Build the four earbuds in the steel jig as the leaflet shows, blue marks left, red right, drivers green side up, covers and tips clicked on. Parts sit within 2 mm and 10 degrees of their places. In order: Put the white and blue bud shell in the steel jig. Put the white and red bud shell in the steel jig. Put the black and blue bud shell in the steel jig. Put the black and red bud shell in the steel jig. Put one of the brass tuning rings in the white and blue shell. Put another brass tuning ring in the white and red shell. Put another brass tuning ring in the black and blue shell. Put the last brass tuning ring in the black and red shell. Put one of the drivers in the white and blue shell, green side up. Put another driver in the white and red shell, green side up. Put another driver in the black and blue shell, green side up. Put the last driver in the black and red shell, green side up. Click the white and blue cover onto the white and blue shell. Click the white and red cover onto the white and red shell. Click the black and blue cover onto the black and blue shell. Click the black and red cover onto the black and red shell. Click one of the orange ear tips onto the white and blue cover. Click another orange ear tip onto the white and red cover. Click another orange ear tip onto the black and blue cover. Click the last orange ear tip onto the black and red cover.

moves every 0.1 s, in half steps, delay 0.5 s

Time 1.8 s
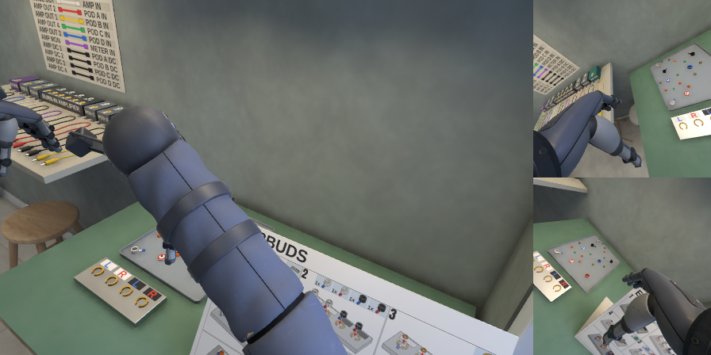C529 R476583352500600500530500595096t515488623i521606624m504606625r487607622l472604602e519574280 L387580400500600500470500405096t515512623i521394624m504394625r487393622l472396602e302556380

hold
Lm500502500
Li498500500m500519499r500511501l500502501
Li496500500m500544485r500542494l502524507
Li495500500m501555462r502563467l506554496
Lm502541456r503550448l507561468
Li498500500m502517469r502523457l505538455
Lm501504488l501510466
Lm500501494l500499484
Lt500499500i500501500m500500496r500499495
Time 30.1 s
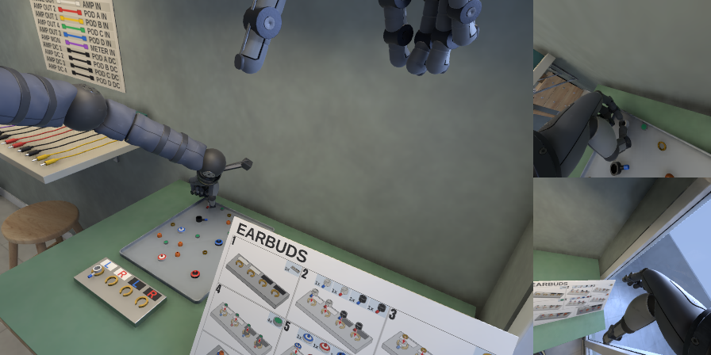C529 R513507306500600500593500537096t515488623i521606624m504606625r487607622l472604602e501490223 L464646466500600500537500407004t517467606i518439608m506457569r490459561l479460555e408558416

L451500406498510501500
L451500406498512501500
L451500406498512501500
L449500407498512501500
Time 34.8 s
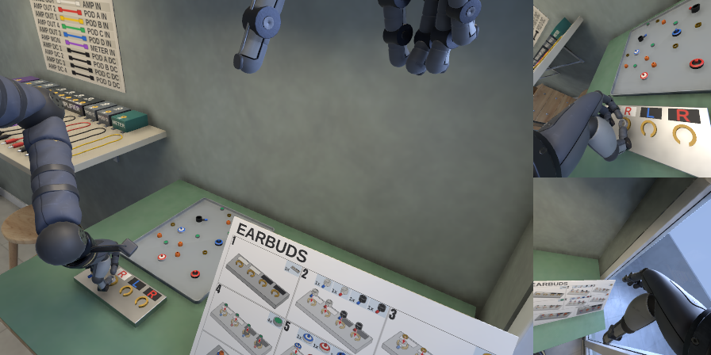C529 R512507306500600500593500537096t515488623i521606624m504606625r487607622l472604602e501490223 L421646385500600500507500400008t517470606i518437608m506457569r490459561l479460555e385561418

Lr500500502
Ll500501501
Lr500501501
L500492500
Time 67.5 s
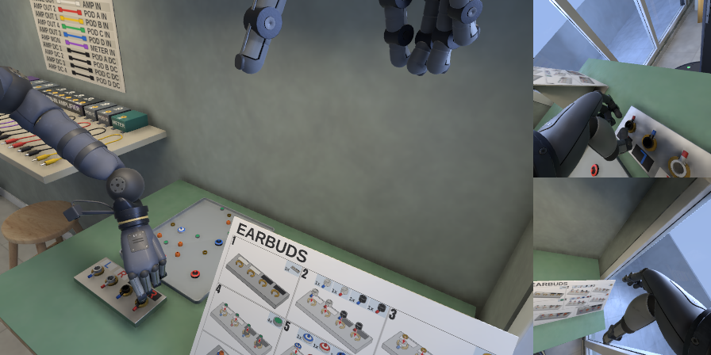C529 R513507306500600500593500537096t515488623i521606624m504606625r487607622l472604602e501490223 L443641372500600500450500587010t517471607i517435608m506457574r491460566l478461559e370552419

hold
hold
L500512500
L499522498
L499524498
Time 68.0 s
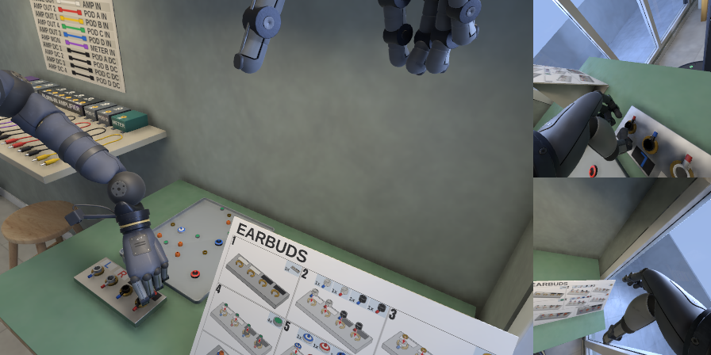C529 R512507306500600500593500537096t515488623i521606624m504606625r487607622l472604602e501490223 L443642372500600500449500586010t517471607i517435608m506457574r491460566l478461559e370554419

L500518500
L500512500
L500506500
hold
hold
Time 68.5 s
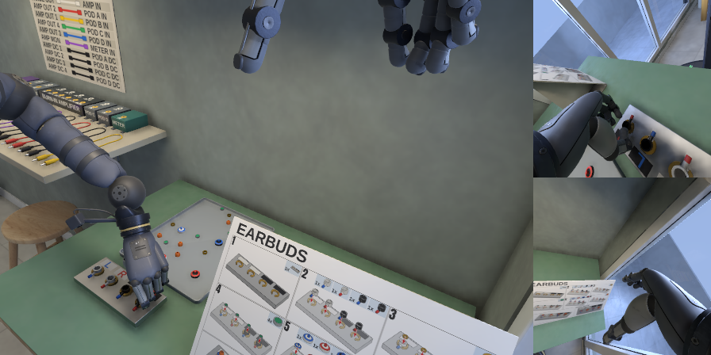C529 R512507306500600500593500537096t515488623i521606624m504606625r487607622l472604602e501490223 L443645371500600500449500586010t517471607i517435608m506457574r491460566l478461559e371555419

hold
Lt500495500i500505500
hold
Lt500497500i500505500
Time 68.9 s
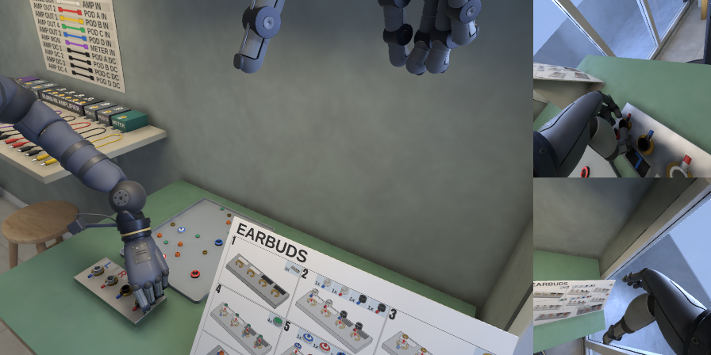C529 R512507306500600500593500537096t515488623i521606624m504606625r487607622l472604602e501490223 L443647372500600500449500586010t517471607i517435608m506457574r491460566l478461559e371557418

Lt501502499i501505500
Lt500500499i500502499
Lt500499498m500500498r499500498l501500498
Lt500496499i500502499m500500497r500500497
Lm500500497r500500497l501500497
Lm500500497r500499497
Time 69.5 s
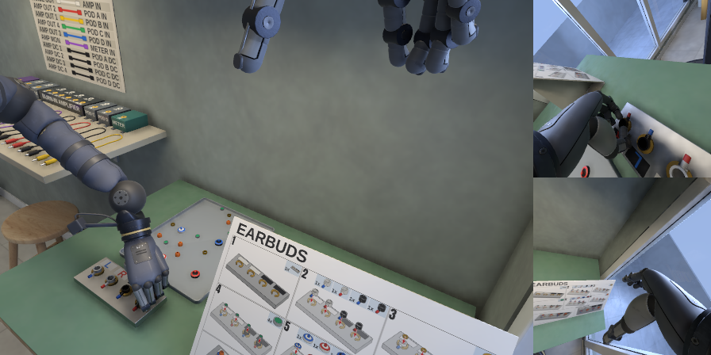C529 R512507306500600500593500537096t515488623i521606624m504606625r487607622l472604602e501490223 L443647372500600500449500586005t517468607i518439608m506457574r491460566l478461559e371557418

Lt500498499l500499498
Lm500499498
hold
hold
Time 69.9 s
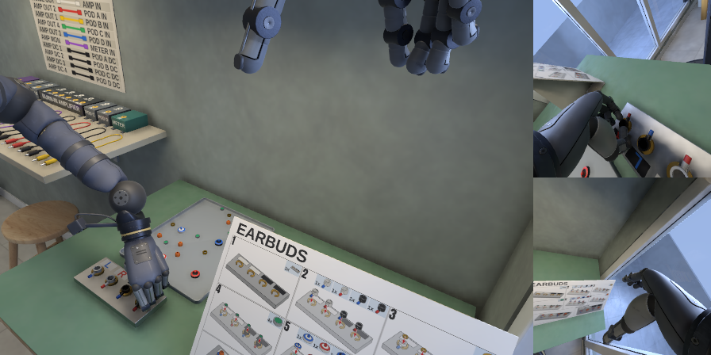C529 R512507306500600500593500537096t515488623i521606624m504606625r487607622l472604602e501490223 L443647372500600500449500586005t517468606i518440608m506457572r490460564l479461558e371557418

L500500500500508500500
L500500500500518500500
L502502499500520500500
L499502498500518500500
L499500498500512500500
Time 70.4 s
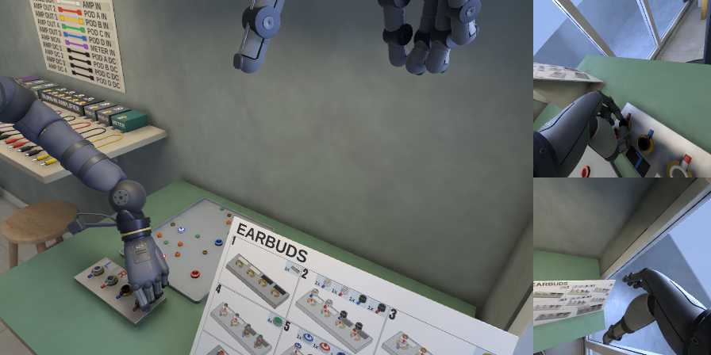C529 R512507306500600500593500537096t515488623i521606624m504606625r487607622l472604602e501490223 L443647372500600500449500586005t517468606i518440608m506456569r490459561l479460555e371557418

hold
hold
hold
Lt500499500i500501500
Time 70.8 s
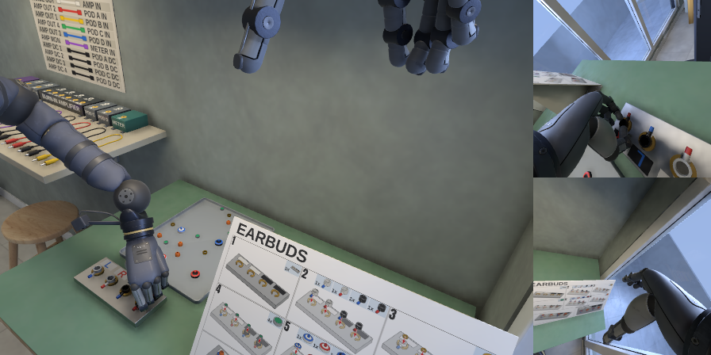C529 R512507306500600500593500537096t515488623i521606624m504606625r487607622l472604602e501490223 L443647372500600500460500592005t518468606i518440608m506456568r490459561l479460555e373559418

Lt500501500i500499500
Lt500503501i500498500
L500500500t500504500i500496500
hold
Lt500500499i499497500m500500502r500500501l500500501
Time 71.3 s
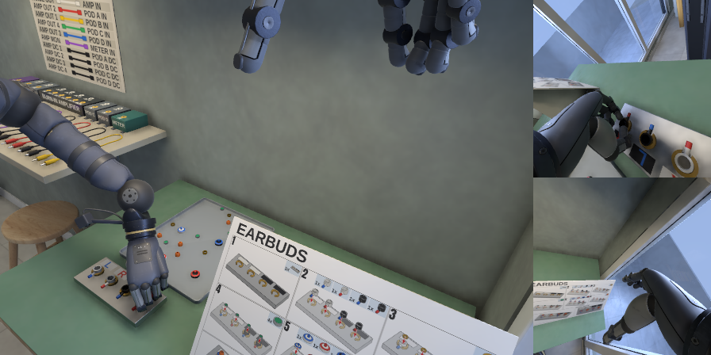C529 R512507306500600500593500537096t515488623i521606624m504606625r487607622l472604602e501490223 L443647372500600500463500593005t518468607i518440609m506456568r490459561l479460555e373559418

Lm500501504r500500502l500501502
Lt500499500i500499499m500501504l500501503
Li500500499m500500503r500500502
Lm500500502r500500502l500500502
Lr500500502
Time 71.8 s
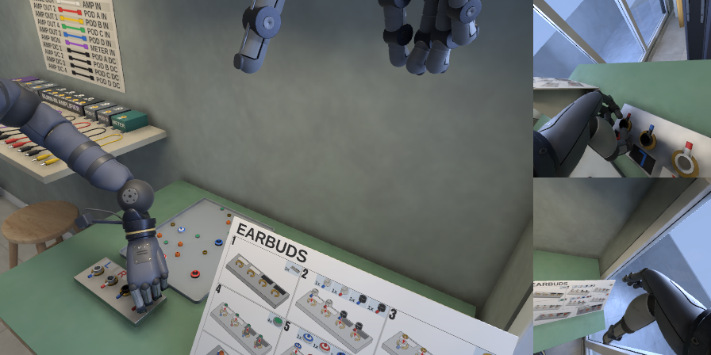C529 R512507306500600500593500537096t515488623i521606624m504606625r487607622l472604602e501490223 L443647372500600500463500593011t518472607i518436609m506456569r490459561l479460555e373559418

Lm500500501
Lr500501501
hold
L500498500t500498500i500503500
L500486500t500498499i500502499m500500499r500500499l501500500
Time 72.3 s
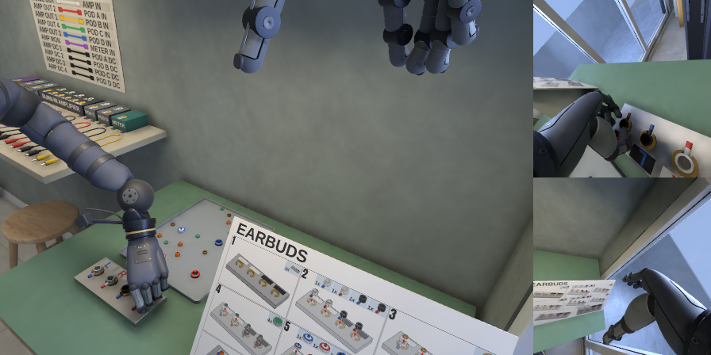C529 R512507306500600500593500537096t515488623i521606624m504606625r487607622l472604602e501490223 L443647372500600500463500593010t518471606i517435608m506457574r490459565l478461559e373559418

L502472504t500498500i500502500m500500501r500500501
L515468524500502500500t500499499i500502499m500499500r500499500
L528474547t500499500i500501500m500500501r500500501
L543486571500504500500i500502499m500500499r500500499
L551498585500504500500t500501501i500500501m500500501r499500500
L553504590500504500500t500499500i500502500m500500499r500500499
L554508592500506500500t500500501i500500501m500500501r500500501
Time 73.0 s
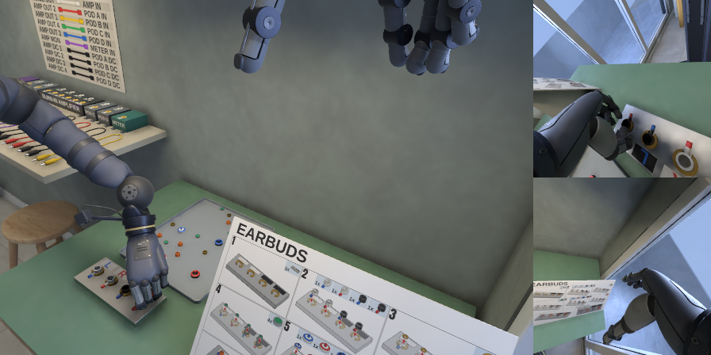C529 R512507306500600500593500537096t515488623i521606624m504606625r487607622l472604602e501490223 L443644372500600500463500593007t518469606i518437607m506457574r490460565l479461559e373557418

L553508590500506500500t499500500
L553508588502504499500t500501500
L545508576503504501500e564514491
L537510562
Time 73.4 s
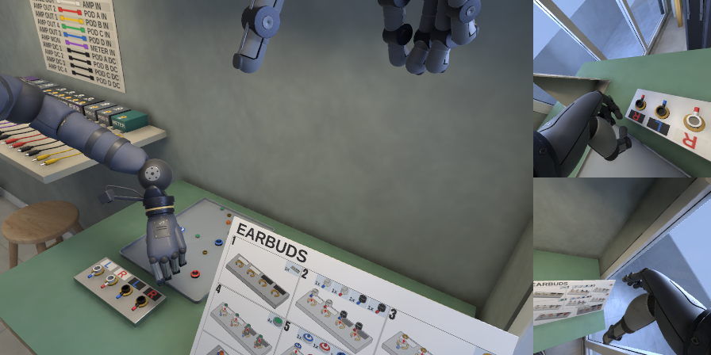C529 R512507306500600500593500537096t515488623i521606624m504606625r487607622l472604602e501490223 L453641388500600500466500594006t518468606i518438608m506457574r490460566l479461559e379559418

L525514541
L512516523502502499500
L505512511
L502506504
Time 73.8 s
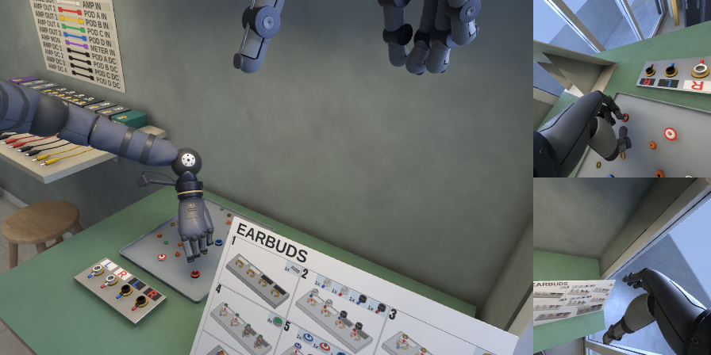C529 R512507306500600500593500537096t515488623i521606624m504606625r487607622l472604602e501490223 L464642407500600499469501595006t517468606i518438608m506457574r490460566l479461559e392564416

hold
hold
hold
hold
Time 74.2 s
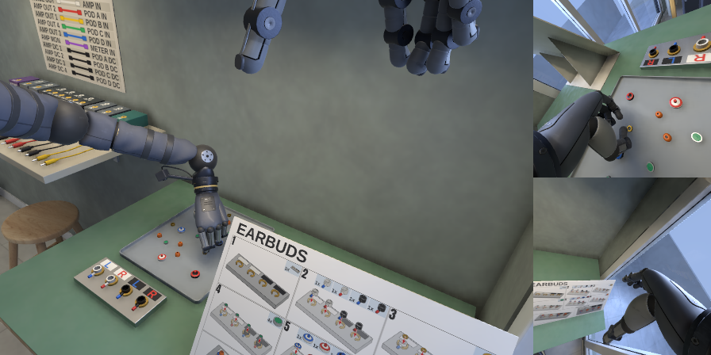C529 R513507306500600500593500537096t515488623i521606624m504606625r487607622l472604602e501490223 L469645415500600500471500596006t518469606i518438608m506457574r490460566l479461559e398566415

hold
L500508500
L500516500
L501524497
L501526497
L500522500
L500514500
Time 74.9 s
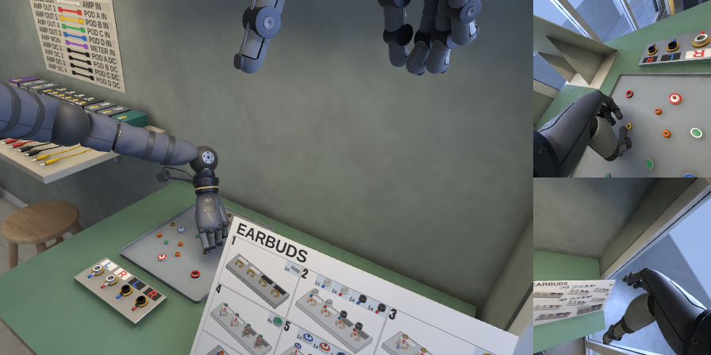C529 R512507306500600500593500537096t515488623i521606624m504606625r487607622l472604602e501490223 L469646415500600500471500596006t518469606i518438608m506457574r490460566l479461559e399567414

L500508500
L500506500
hold
Lt500499500i499499501
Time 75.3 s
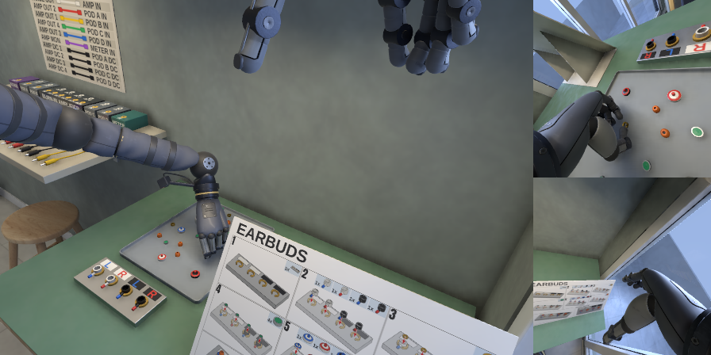C529 R512507306500600500593500537096t515488623i521606624m504606625r487607622l472604602e501490223 L469651415500600500471500596006t518469606i518438608m506457574r490460566l479461559e401569412

Li499498501
hold
L498504501
L498500501
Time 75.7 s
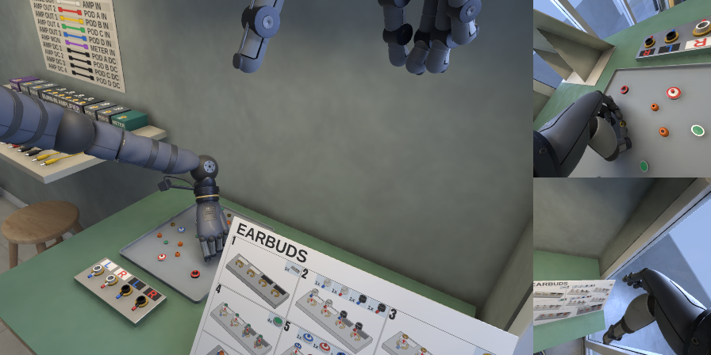C529 R512506306500600500593500537096t515488623i521606624m504606625r487607622l472604602e501490223 L469652415500600500471500596006t518469606i518439607m506457574r490460566l479461559e402570412

L498496501
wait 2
Li500501500
hold
Lt500496500i501505500
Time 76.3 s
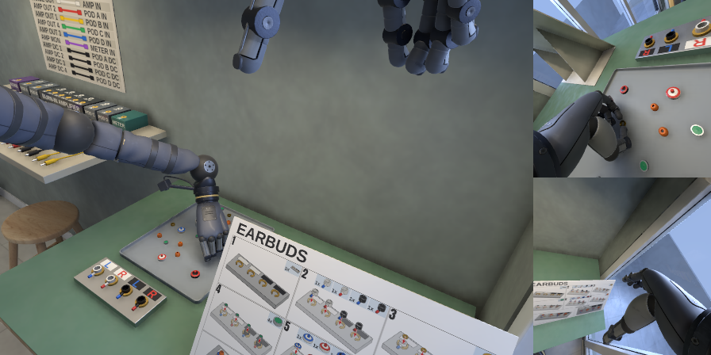C529 R512507306500600500593500537096t515488623i521606624m504606625r487607622l472604602e501490223 L469652415500600500471500596006t517468606i518438608m506457574r490460566l479461559e401570412

Li501505500
Lt500496500i501506500
Li500506500
Lt500501499i500502498m500500499r500500499
Lt500500498m500500497r500500497l500500498
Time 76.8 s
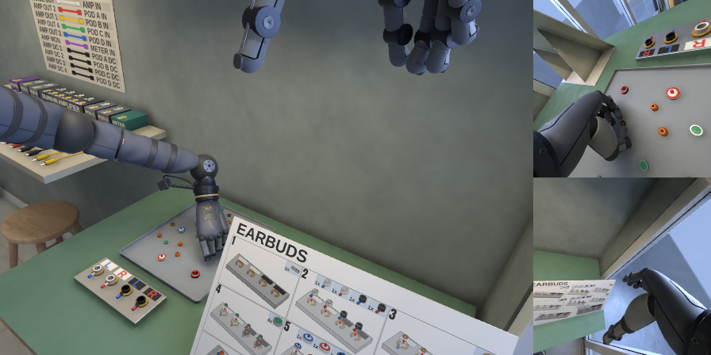C529 R512507306500600500593500537096t515488623i521606624m504606625r487607622l472604602e501490223 L469652415500600500471500596006t518468606i518438608m506457575r490460566l479461559e401569412

Lt501497498i501503498
Lm500500497r500500497l500500497
Lt500498500m500500497r500499498
Lr500499498l500499498
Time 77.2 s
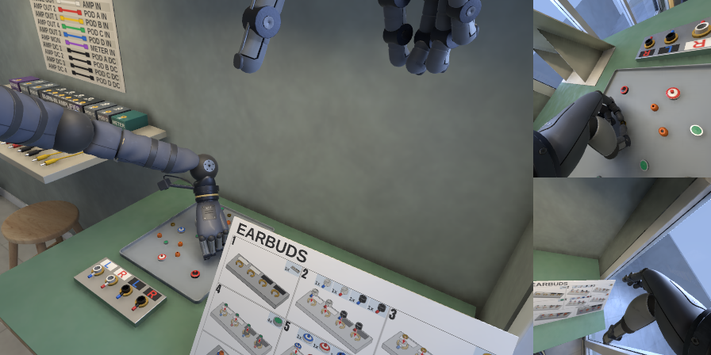C529 R512507306500600500593500537096t515488623i521606624m504606625r487607622l472604602e501490223 L469652415500600500471500596000t517465607i518443609m506457574r490460566l479461559e401569412

Lm500500498r500499498
hold
hold
L500484500
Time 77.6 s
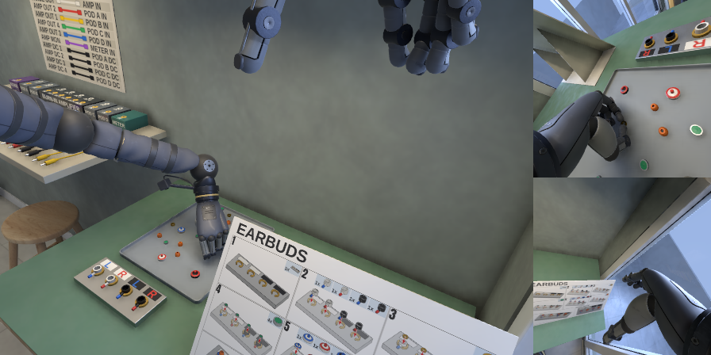C529 R512507306500600500593500537096t515488623i521606624m504606625r487607622l472604602e501490223 L469652415500600500471500596000t518466606i519444608m506457571r490460563l479461556e401569412

L496468500
L480454496
L456452489
L426464483498502501500e420456527
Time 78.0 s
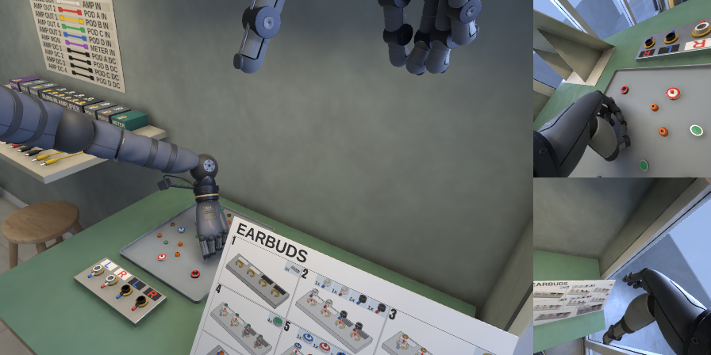C529 R512507306500600500593500537096t515488623i521606624m504606625r487607622l472604602e501490223 L469652415500600500471500596000t517466606i519444608m507457569r490459561l478460555e401569412

L404478477498506501500
L393490476498510501500
L392496474500512500500
L392498469500516500500
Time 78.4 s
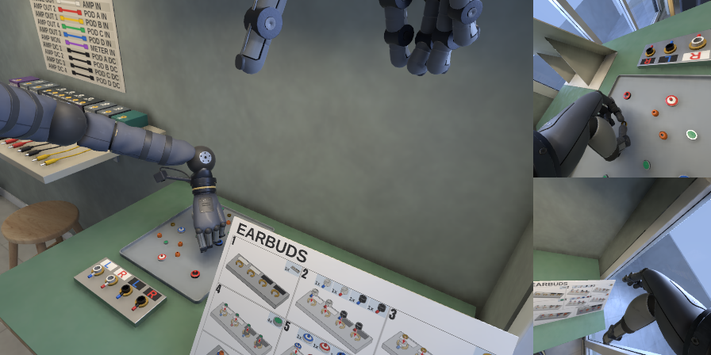C529 R513507306500600500593500537096t515488623i521606624m504606625r487607622l472604602e501490223 L465643414500600501471499596000t517466607i519444608m507457568r490459561l478460555e393565416

L394496464498520501500
L398496454498524501500
L407496445498526501500
L424500444498524501500
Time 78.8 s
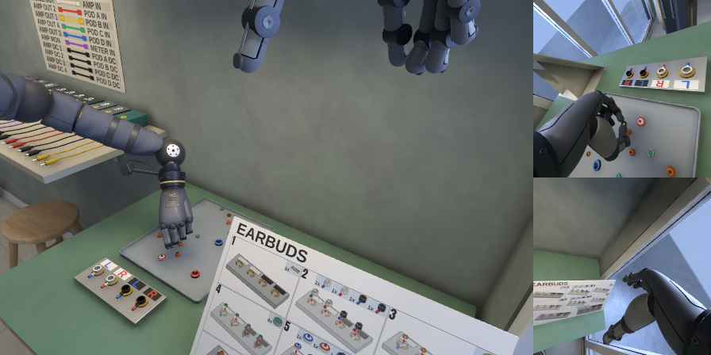C529 R512507306500600500593500537096t515488623i521606624m504606625r487607622l472604602e501490223 L443640409500600501477499597000t517466607i519444608m507457568r490459561l478460555e374554420

L442502449498518501500
L463508462498512501500
L479514479500508500500
L491514491
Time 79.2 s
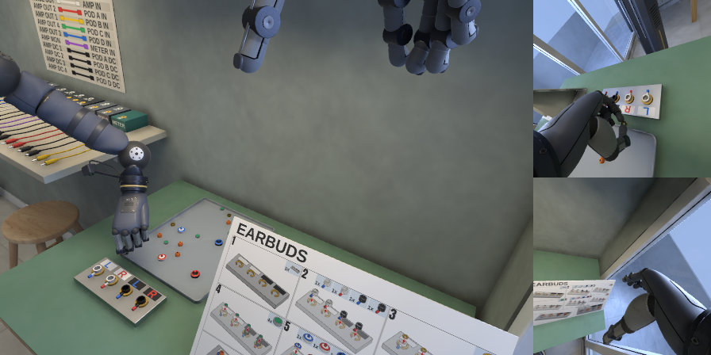C529 R512507306500600500593500537096t515488623i521606624m504606625r487607622l472604602e501490223 L423640401500600501492499600000t517466607i519444608m507457568r490459561l478460555e365544420

hold
L500502500
hold
hold
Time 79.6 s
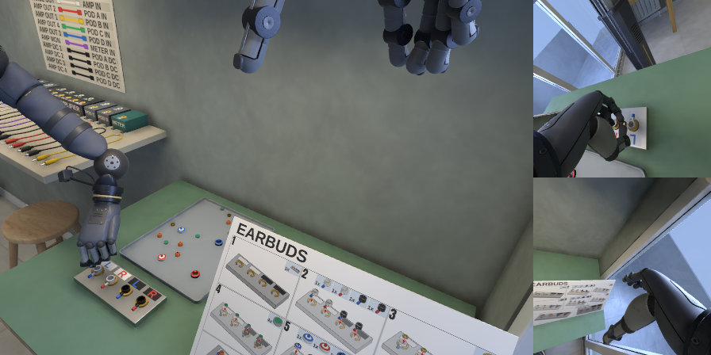C529 R512507306500600500593500537096t515488623i521606624m504606625r487607622l472604602e501490223 L412641391500600500504500600000t517466607i519444608m507457568r490459561l478460555e361538420

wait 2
L501508502
L501514502
L500514500
L500510500
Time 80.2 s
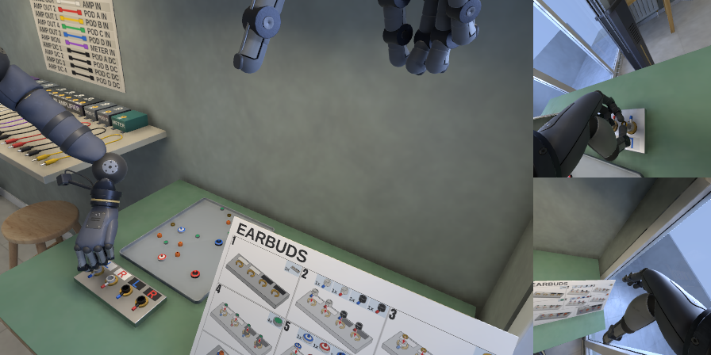C529 R512507306500600500593500537096t515488623i521606624m504606625r487607622l472604602e501490223 L412642391500600500505500600000t517466607i519444608m507457568r490459561l478460555e361539420

L500508500
hold
L500504500
L500504500
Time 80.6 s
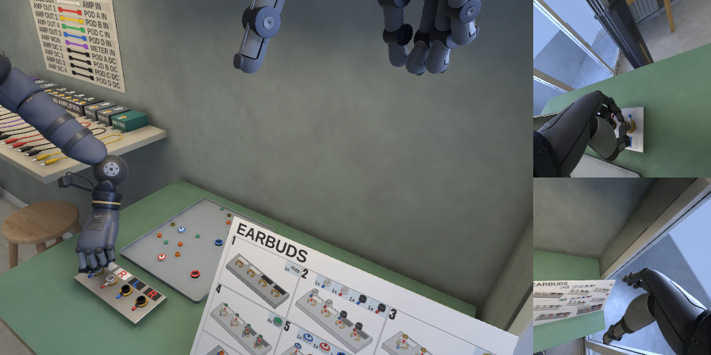C529 R512507306500600500593500537096t515488623i521606624m504606625r487607622l472604602e501490223 L412644391500600500505500600000t517466607i519444608m507457568r490459561l478460555e361540420

L500504500t501497498
L500504500
hold
hold
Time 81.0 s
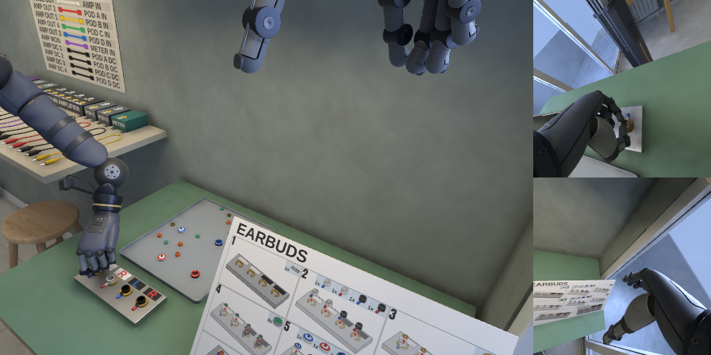C529 R512507306500600500593500537096t515488623i521606624m504606625r487607622l472604602e501490223 L412645391500600500505500600000t517466607i519444608m507457568r490459561l478460555e362542420

hold
L500500500t500499500i500501500
L500498500t500500501i500501500
Lt500502500i500498500
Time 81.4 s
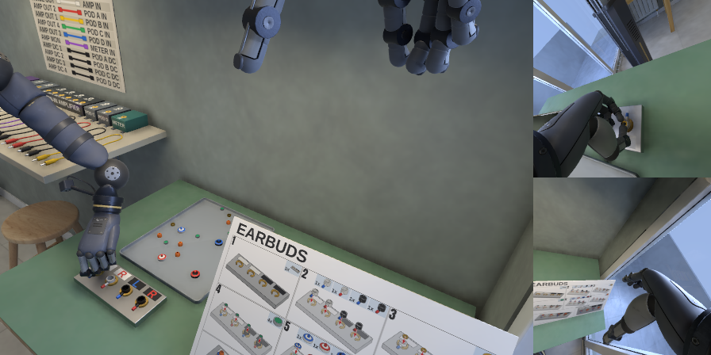C529 R512507306500600500593500537096t515488623i521606624m504606625r487607622l472604602e501490223 L412646391500600500505500600000t518466606i519444608m507457568r490459561l478460555e362543420

Lt500504501i500497500
Lt500503500i499494500m500500501r500500501l500500501
Lt500501500m500500503r500500502l500500502
Lm500500504r500501503
Lm500500504r500501503l500500502
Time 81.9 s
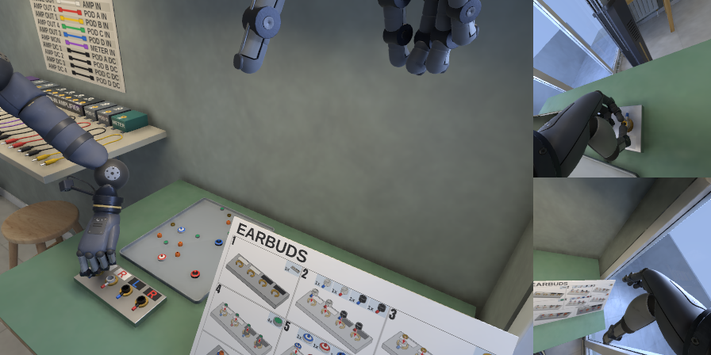C529 R512507306500600500593500537096t515488623i521606624m504606625r487607622l472604602e501490223 L412646391500600500505500600000t518466607i519444608m507457568r490459561l478460555e362542420

L500498500r500500502
L500486500r500500502l500500501
L505472502500498500500m500500501
L529470511500486500500l501501502
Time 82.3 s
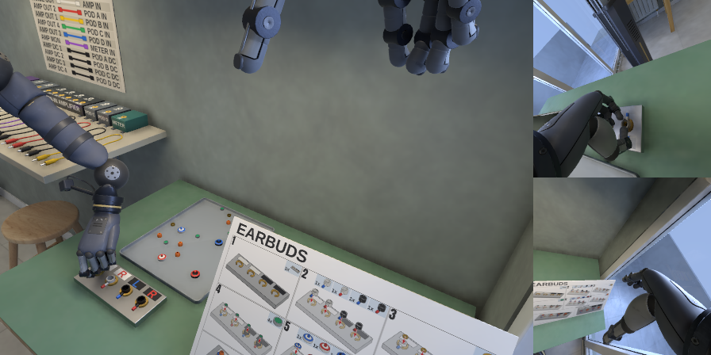C529 R512507306500600500593500537096t515488623i521606624m504606625r487607622l472604602e501490223 L412646391500600500505500600006t518469607i518439608m507457570r490459562l478460556e362542420

L555476519500474500500
L579488530500460500500l500501501
L592498535500448500500
L593502537500440500500
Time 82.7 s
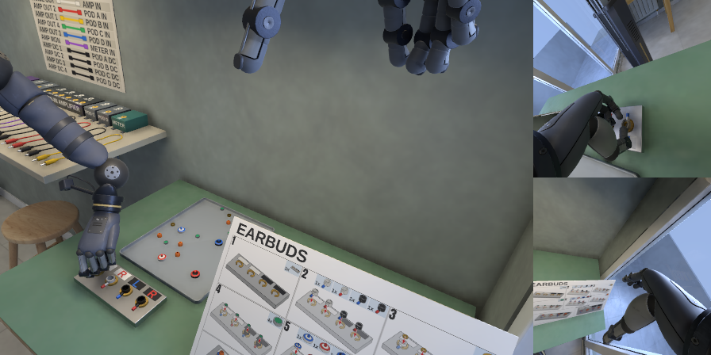C529 R512507306500600500593500537096t515488623i521606624m504606625r487607622l472604602e501490223 L412644391500600500504500600006t518468607i518438608m507457573r490460565l478460558e361540420

L588502535500438500500e522522501
L585504532500438500500l501500500
L584504530502438499500
L582504531501436497500
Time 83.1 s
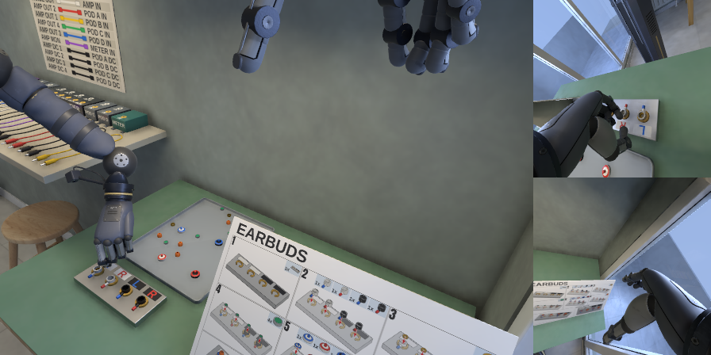C529 R512507306500600500593500537096t515488623i521606624m504606625r487607622l472604602e501490223 L425640396500600500481500598006t518468607i518438608m507457574r490460566l479461559e364544420

L580502532501436497500
L582504531502438499500
L585504532502438499500
L590504534502438499500
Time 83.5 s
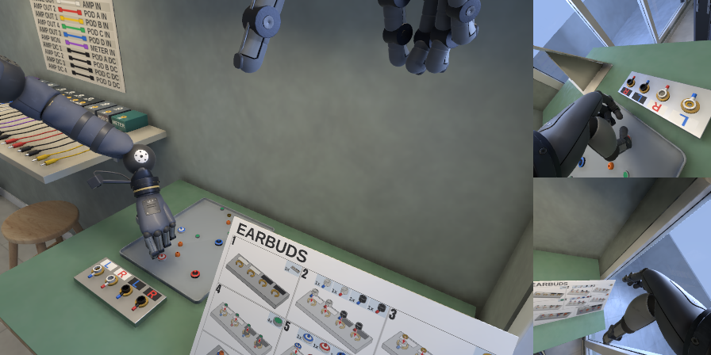C529 R512507306500600500593500537096t515488623i521606624m504606625r487607622l472604602e501490223 L444641404499600500440500580006t518468607i518438608m507457574r490460566l479461559e369549420

L593504537502440499500
L586506531502452499500e558528494
L569510526502464499500
L546512519502476499500
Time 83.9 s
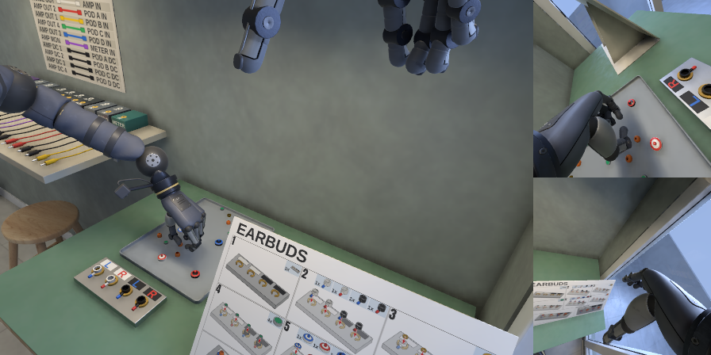C529 R512507306500600500593500537096t515488623i521606624m504606625r487607622l472604602e501490223 L462642411499600500410500544006t518468607i518438608m507457574r490460566l479461559e375554420

L525516511502486499500
L511512504502492499500
L503508501
hold
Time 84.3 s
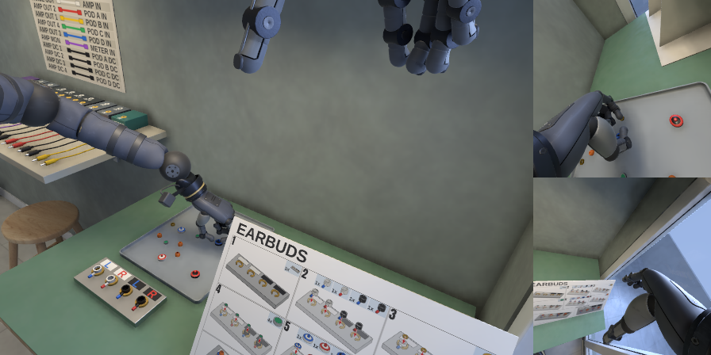C529 R513507306500600500593500537096t515488623i521606624m504606625r487607622l472604602e501490223 L481643418499600499400500507006t518468607i518438608m507457574r490460566l479461559e387560418

hold
hold
hold
hold
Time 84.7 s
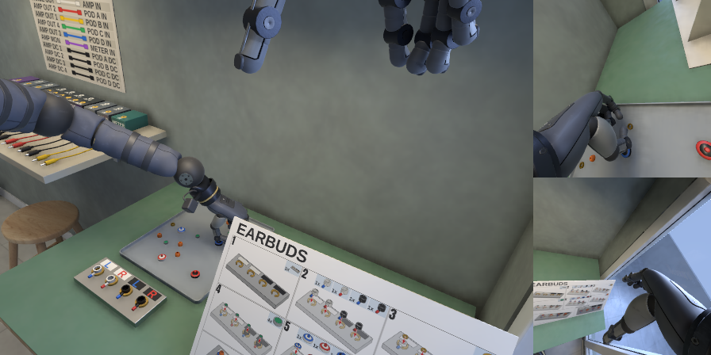C529 R512507306500600500593500537096t515488623i521606624m504606625r487607622l472604602e501490223 L486645420500600499400500496006t518468607i518438608m507457574r490460566l479461559e390563417

L499508498
L498516496
L498522496
L499526498
L500522500
L500516500
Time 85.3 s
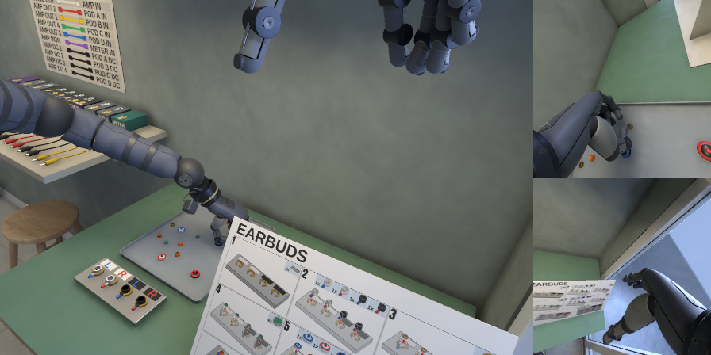C529 R512507306500600500593500537096t515488623i521606624m504606625r487607622l472604602e501490223 L486646420500600500400500496006t518468607i518438608m507457574r490460566l479461559e390564417

hold
L499504498
hold
hold
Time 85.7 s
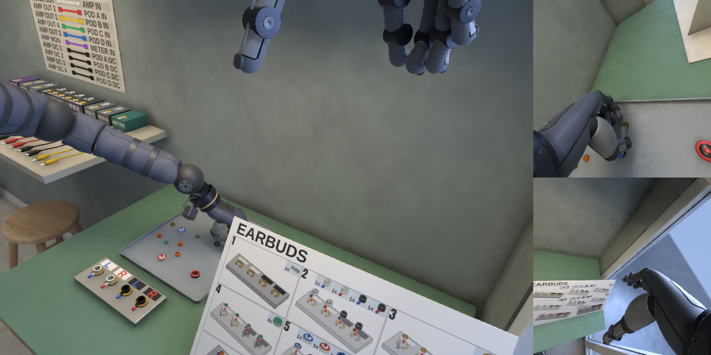C529 R512507306500600500593500537096t515488623i521606624m504606625r487607622l472604602e501490223 L485650420500600500400500496006t518468607i518438608m507457574r490460566l479461559e391565416

L500500500t500495500i501505501
L498496501
hold
L500498500i500503500
